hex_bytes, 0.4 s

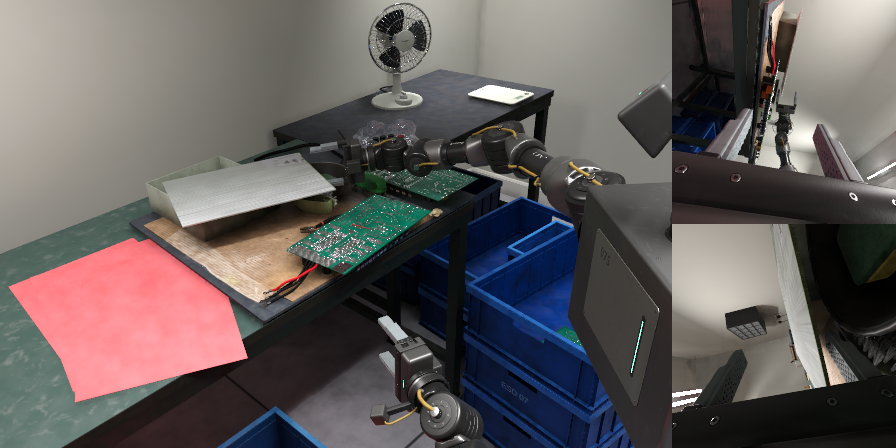R -88 650 1495, -99 9 -7, 9 100 1, 90. L 47 706 843, -40 0 92, 0 -100 0, 70. Camera 772, -3 48 88, 100 6 0

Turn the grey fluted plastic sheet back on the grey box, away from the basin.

8027FB8058008008008B98008008008008008005BF
